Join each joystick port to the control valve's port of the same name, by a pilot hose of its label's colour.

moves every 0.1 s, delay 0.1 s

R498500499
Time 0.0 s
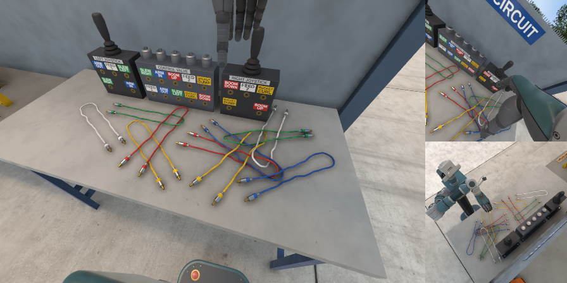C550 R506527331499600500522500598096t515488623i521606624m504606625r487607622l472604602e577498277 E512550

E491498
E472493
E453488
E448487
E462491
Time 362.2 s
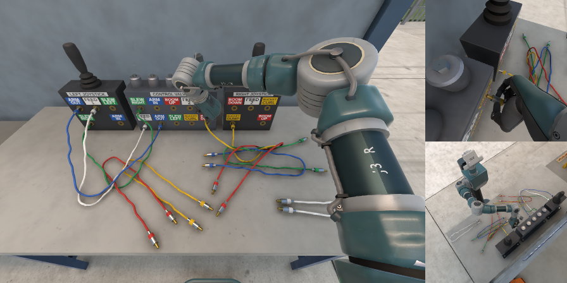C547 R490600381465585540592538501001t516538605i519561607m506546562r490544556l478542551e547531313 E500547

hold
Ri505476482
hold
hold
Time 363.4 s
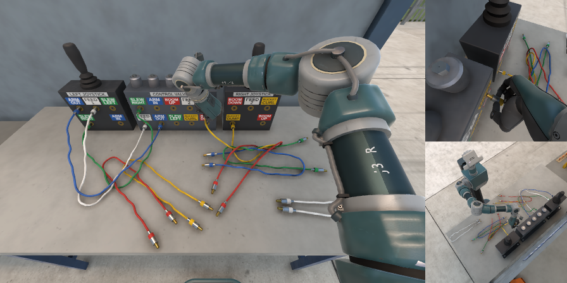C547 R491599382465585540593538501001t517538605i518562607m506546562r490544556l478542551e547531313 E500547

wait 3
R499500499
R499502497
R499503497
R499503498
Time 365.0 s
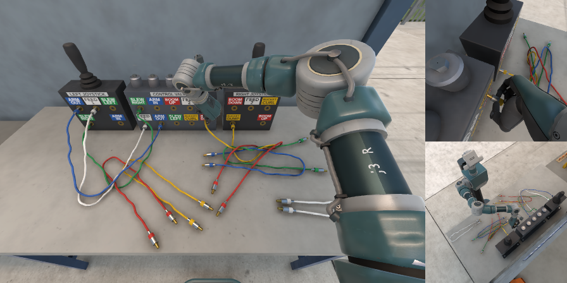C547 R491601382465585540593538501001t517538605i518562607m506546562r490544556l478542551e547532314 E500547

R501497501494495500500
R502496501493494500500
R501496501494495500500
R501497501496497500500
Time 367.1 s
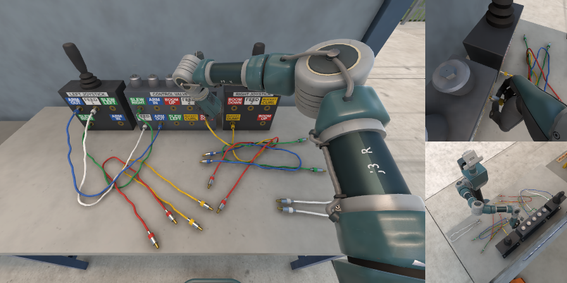C547 R491599383465585540592538500001t519538606i518562608m506546562r490544556l478542551e546532313 E500547

hold
hold
R499498497t504521485i505479485
R499499497t502509495i502491495
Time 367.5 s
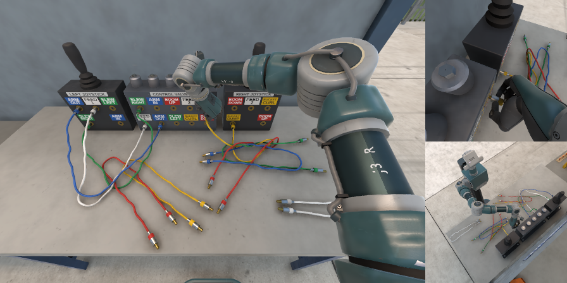C547 R491599383465585540592538500001t519538606i518562608m506546562r490544556l478542551e547531313 E500547

Rt500499500i500500501
R500499496t500499500i500501500
R499499493t500498500i500502500
R499500490t500497500i500502499
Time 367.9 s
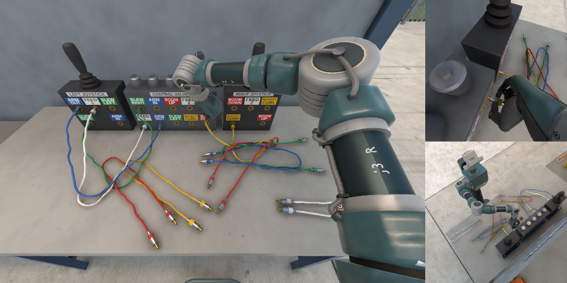C547 R491599382465584540592538500003t520536606i518563609m506546562r490544556l478542551e547531313 E500547

R499501488t499494501i499504499m500500501r500499501l500499501
R500501488t499493501m500499505r500498503l500498503
Rt499495500i500501500m500499506r500498507l501498505
Rt499497499i500499500m500500506r500499504l501499503
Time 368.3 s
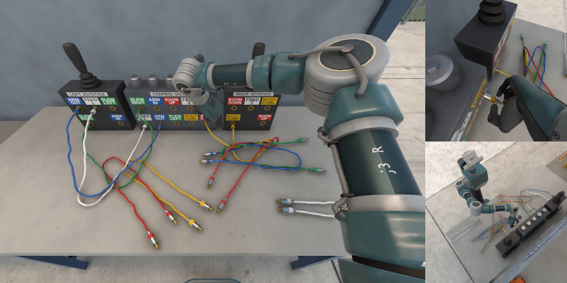C547 R491599378465584540592538501011t519530607i517567607m506545565r490542558l478541552e549530313 E500547

R499500499m500500506r501497504l501499505
Rt499499500m500499505r500498504l501499504
Rm500499504
Rr500500502l500500502
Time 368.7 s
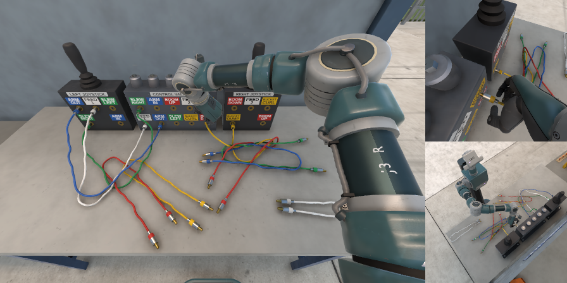C547 R491599378465585540592538500011t518528606i517566608m506544572r490539564l479539558e549530313 E500547

Rt500502500i500497500m500500502r500501502
Rt500505500i501495500m500500501
hold
Ri501495500
Ri499500500
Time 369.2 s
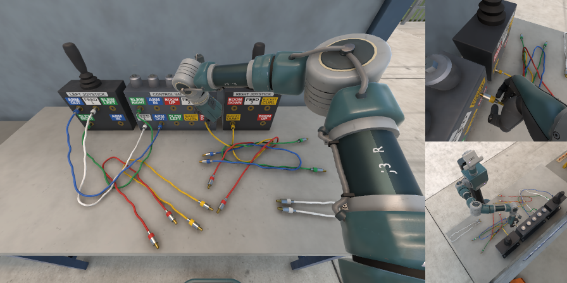C547 R491599378465585540592538500006t518532606i518562608m506544574r490540566l478539560e549530313 E500547

Rt500501500
Rt500502500i500501500
Rt500503500
Rt500503500
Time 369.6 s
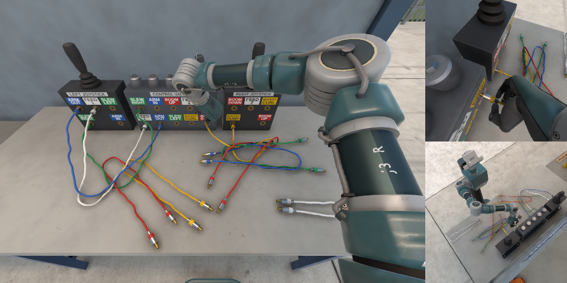C547 R491599378465585540592538500003t518534606i518562608m506544574r490540566l478539560e549530313 E500547

Rt500503500
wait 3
Rt500501500
hold
Rt500497500
Rt500504497i501493497m500500498r500500498l501500499
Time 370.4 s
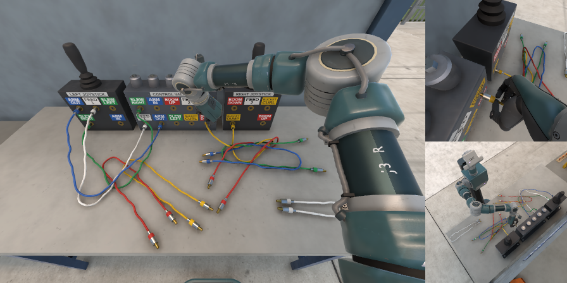C547 R491599378465585540592538500000t518538606i518562608m506544574r490540566l478539560e549530313 E500547

Rt501509494i502488494m500500497r500500497l501500497
Rt501511493i502487493m500500497
Rt501509494i502490494m500500497r500500497
Rt502507496i502491495m500500497r500500497l501500498
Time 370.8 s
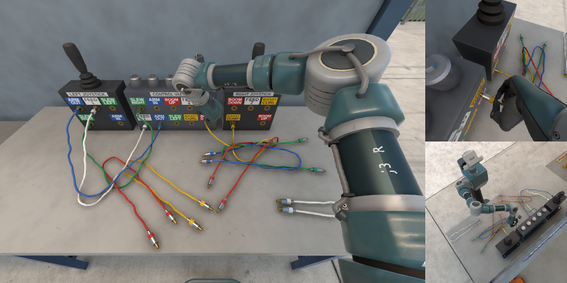C547 R491599378465585540592538500000t517539605i518559607m506544571r490540563l479539557e549530313 E500547

Rt502509495i502490494m500500497l501500498
Rt502511494i502488493m500500497r500500497l500500498
Rt503514492i503486491m500500497r500500497l500500498
Rt503516490i504484489m500500497l500500498
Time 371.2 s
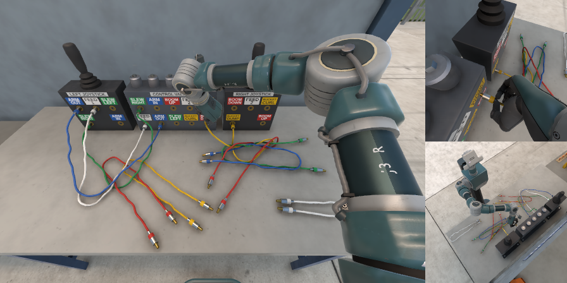C547 R491599378465585540592538500000t517539605i518559607m507544568r490540560l479539555e549530313 E500547

Rt502513492i503486492
Rt501504498i501495498m500500501r500500501l500500501
Rt500499500i500501500m500500502
Rt500498500
Rt500497500i500503500
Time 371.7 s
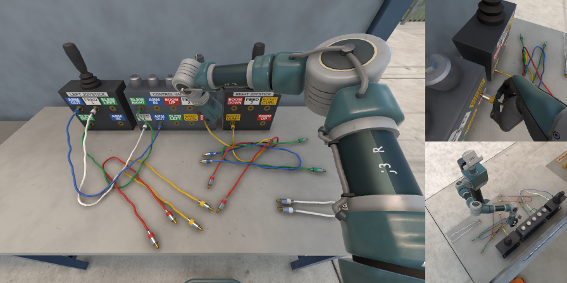C547 R491599378465585540592538500000t517539605i518559607m507544567r490540560l479539554e549530313 E500547

Rt500497500
Ri499503500
hold
R499500499
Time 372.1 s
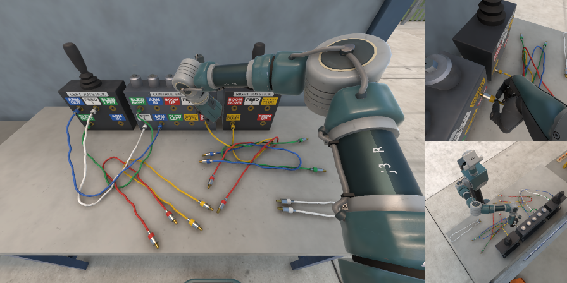C547 R491599378465585540592538500002t517536605i518562607m507544567r490540560l479539554e549530313 E500547

R499501499t500498500m500500501r500500501
R498502498t500497501i500499500m500500503r500500502l500500502
Rm500500505l500500504
Rt500497502i500499501m500500505r500500502
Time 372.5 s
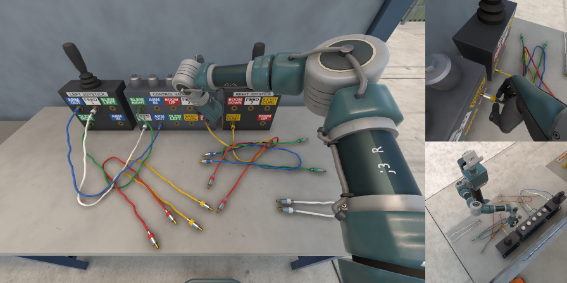C547 R491600378465585540592538500004t517534605i518563607m507544569r491540561l478539556e549530313 E500547

Rm500499503r500500502l501499502
Rm500500502r500500502l500500502
Rt500503500i500497500r500500503
Rt501505500i501495500l500500501
Ri501495500
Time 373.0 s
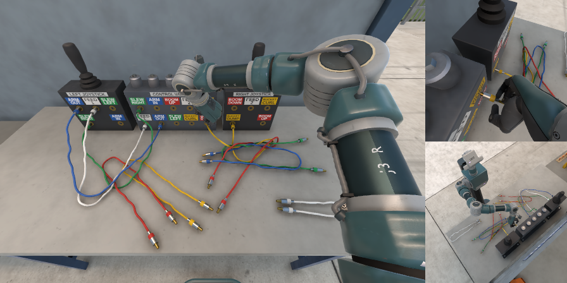C547 R491600378465585540592538500005t517532607i518562608m507543573r491540564l478539559e549530313 E500547

Ri500500499
Rt500501500
Rt500501500
Rt500501500
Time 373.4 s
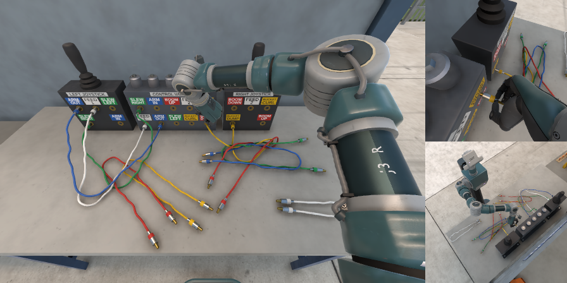C547 R491600378465585540592538500000t518537607i518561608m507543574r491540566l479539560e549530313 E500547

Rt500502500
Rt500502500
Rt500502500
Rt500500498i500497499
Rt501507494i502490495m500500498r500501498l500501498
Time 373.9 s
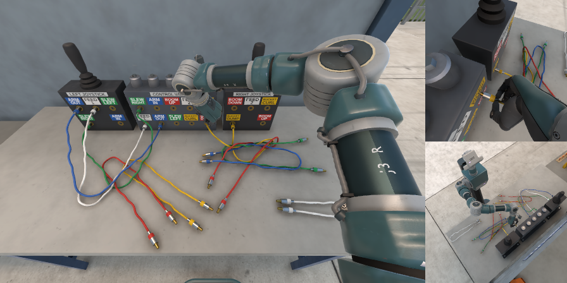C547 R491600378465585540592538500000t518539607i518561608m507544574r491540566l479539560e549530313 E500547

Rt502513491i503485492m500500497r500500497l501500497
Rt502515490i503485491m500500497
Rt502517489i503484491m500500497r500500497l501501497
Rt503519487i504482489m500500497r500500497l501500498
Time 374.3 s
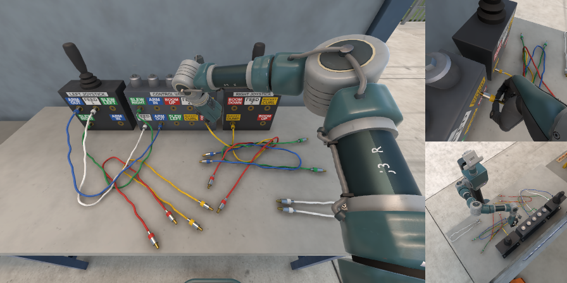C547 R491600378465585540592538501000t518538606i519559607m507544571r491540563l479539557e549530313 E500547

Rt503520486i503482488m500500497l500500498
Rt504521485i504480486m500500497r499500497l500500498
Rm500500497l500500498
Rt504520486i504481487m500500497r500501497l500501498
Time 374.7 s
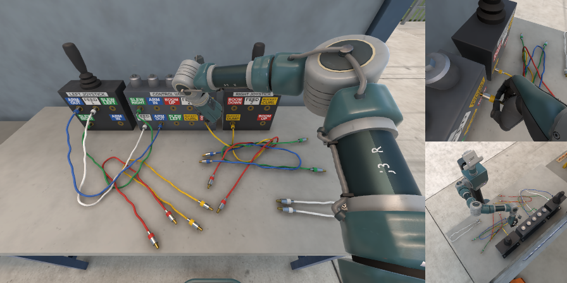C547 R491600378465585540592538500000t517540605i519558607m507544567r491540560l479539555e549530313 E500547

R499498501t503516489i503483490m500500497l500501498
R499497503t502512492i502487493m500500497r500501498l500501498
R499496508t503514491i503485492m500501498
R498496514t502516490i501483490r499501499l500501499
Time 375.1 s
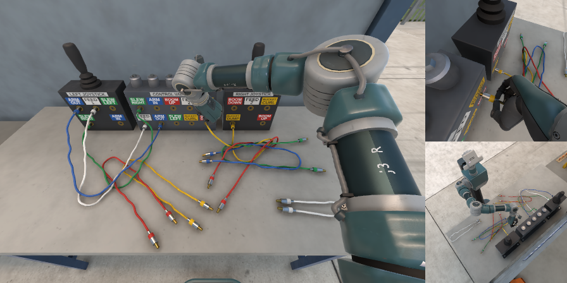C547 R491600378465585540593538500000t518540605i520558607m507544564r491541557l479541552e549530313 E500547

R497496518t502518487i500481487
R498498518t504520486i504479486m500501500r500502499
R499499517t504521485i505478485
R499499517
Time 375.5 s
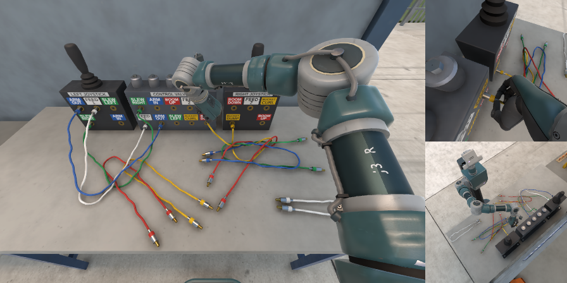C547 R491599381466585539593538500000t517541605i518559607m507545563r490542556l478542551e547532315 E500547

R499499518
hold
hold
R500500517
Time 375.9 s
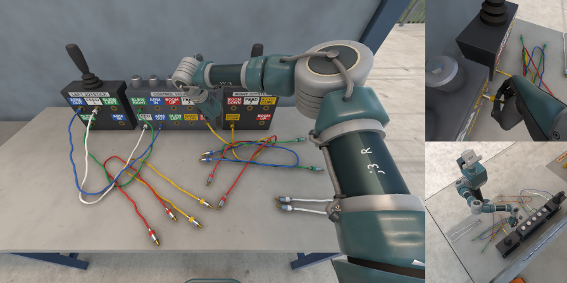C547 R491599382466585540593538499000t517542605i518559607m507545563r490543556l478542551e546532317 E500547

R500499511
R500499505
R499499504
R499499504
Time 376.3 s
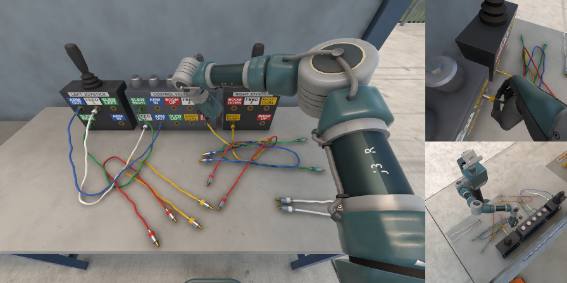C547 R491599381466585540593538500000t517541605i518559607m507545563r490543556l478542551e547532315 E500547

hold
hold
R499499501t504518487i505480487m500500501r499500501
R499499498t502506496i502490494m500499505r499500503l501498502
R499499496t501492500i500503499m500497508r500498508l500499504
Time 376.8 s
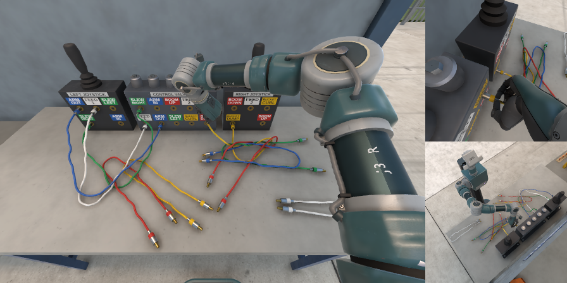C547 R491599380465585540593538500000t517541605i518559607m507545563r490543556l478542551e548531314 E500547

R499498496t500486502i499508500m500499507r500498505l500498505
R498493495t500485503i499509501m499501505r500499503l500499504
R498488494t500491502i499507501m499501505r500500502l500500502
R499480491t500497499i499502500l501500502
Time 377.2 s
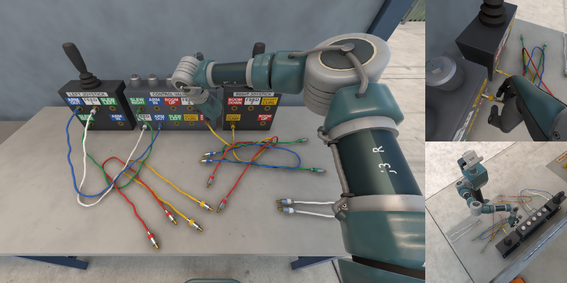C547 R491597378465584540592538500012t517528607i517566608m506544571r490541562l478539556e549530313 E500547

R498473487t500501499m500500502r500500502e502482494
R495465479500497499500i500499500r500500502l500500502
R491462472501491498500l500500502
R487468466502481496500r500500502
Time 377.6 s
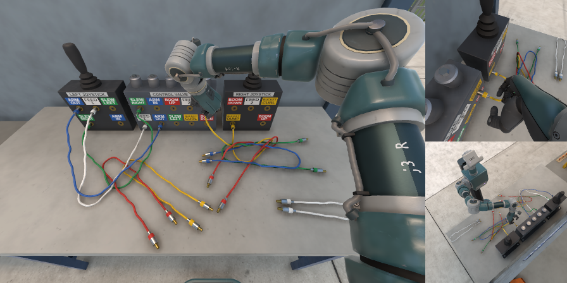C547 R490585371464585540593537504013t517527607i517567608m506544574r490541565l478539558e551522310 E500547

R484479464503472494500
R482493466504466494500
R481503469504464494500
R482511472505464495500
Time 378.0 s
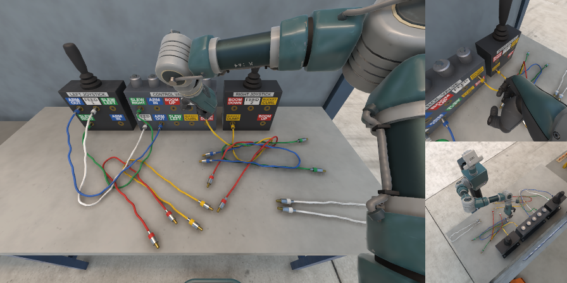C547 R483578357457586528586529543013t517528607i517567608m506544574r490541566l478539559e556515306 E500547

R482515473506464496500
R483518475506467497500
R484519478505473498500e508509502
R487517483503483500500e502506502
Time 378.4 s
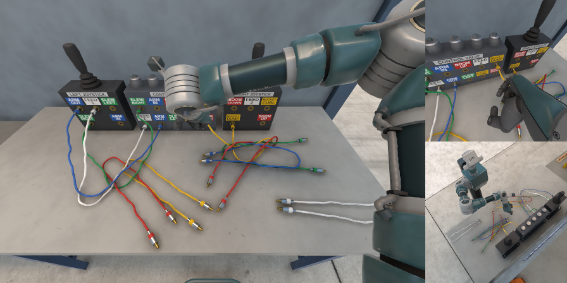C547 R476585346452587512556519581013t517528607i517567608m506544574r490541566l478539560e562517305 E500547

R490512488501492500500e499505503
R495507493501497500500e498503502
Re499502501
hold
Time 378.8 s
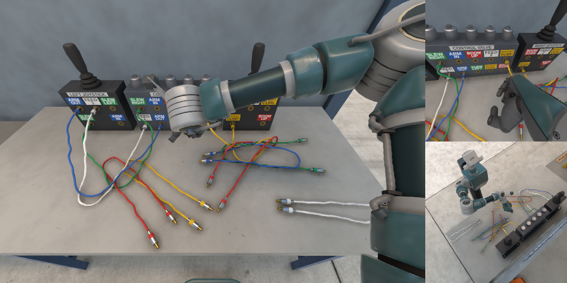C547 R473590342451587509546517587013t517528607i517567608m506544574r490541566l478539560e562519306 E500547

hold
B500499500
B500492500
R499499499 B500480500
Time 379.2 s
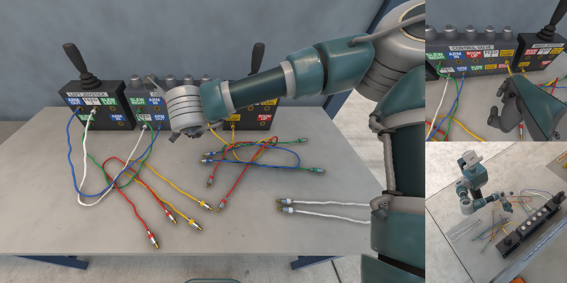C547 R473590342451587509546517587013t517528607i517567608m506544574r490541566l478539560e562519306 E500547

B501467500
B501458499
B501455499
B501458499
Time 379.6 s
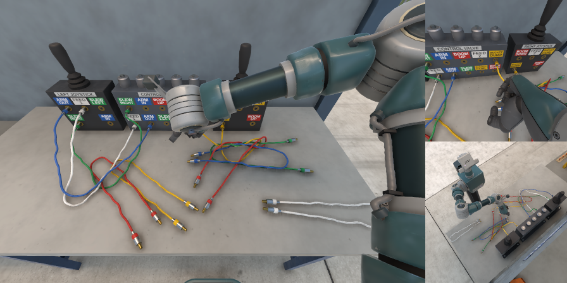C547 R473590342451587509546517587013t517528607i517567608m506544574r490541566l478539560e560518306 E500547

B501468500
B500482500
hold
hold
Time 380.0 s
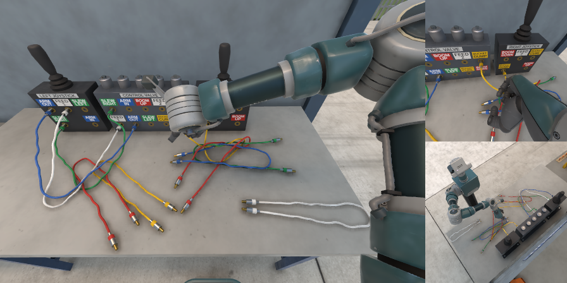C547 R472590342451587509546517587013t517528607i517567608m506544574r490541566l478539560e560518306 E500547

hold
hold
hold
hold
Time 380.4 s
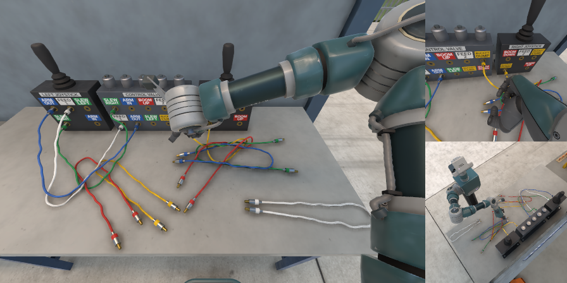C547 R473590342451587509546517587013t517528607i517567608m506544574r490541566l478539560e562519306 E500547

hold
hold
R499500499500498500500
R500501498501495500500
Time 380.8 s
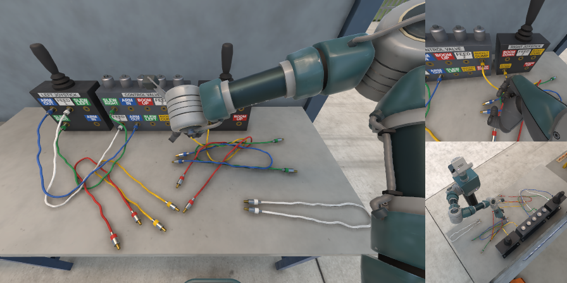C547 R473590342451587509546517587013t517528607i517567608m506544574r490541566l478539560e562518306 E500547

R501502497501491499500
R501504497501487499500
R501505496502483500500
R501506496502479500500
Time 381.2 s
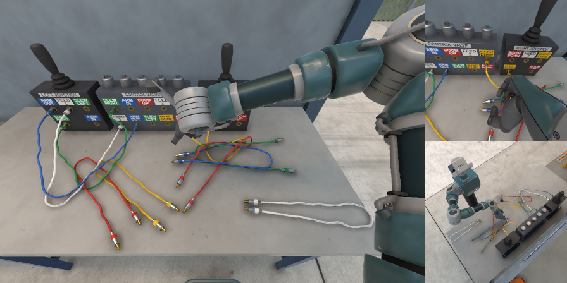C547 R473591341451587502532515593013t517528607i517567608m506544574r490541566l478539560e566520306 E500547

R502508494502474499500
R502510494503470500500e523511494
R503513493504467501500e521512494
R502515492503466501500
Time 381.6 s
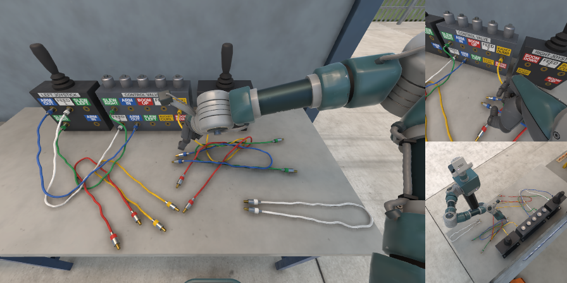C547 R474595339453588487494512599013t517528607i517567608m506544574r490541566l478539560e575524304 E500547

R502516492503467501500
R502517494503469501500
R501519494504471502500
R500522494503471502500e511546506
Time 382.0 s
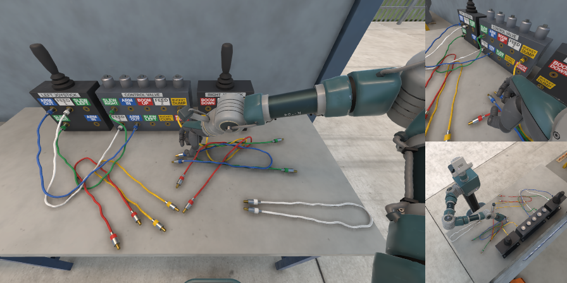C547 R476602335462588471450507586013t517528607i517567608m506544574r490541566l478539560e580529303 E500547

R500524494503472502500e511564506
R501526495502475502500e506562504
R500523496502481502500e500545502
R499517496502487501500e498530501
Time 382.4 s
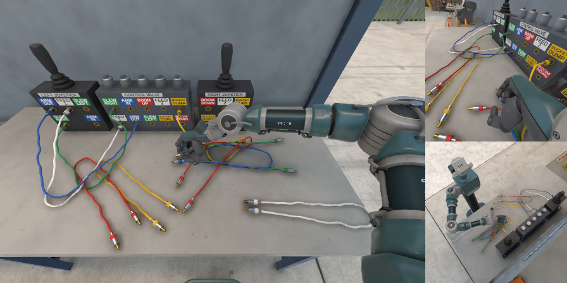C547 R477612333472588461422503563013t517528607i517567608m506544574r490541566l478539560e583550305 E500547

R499511497501493501500e499519500
Re501511499
R499501499
hold
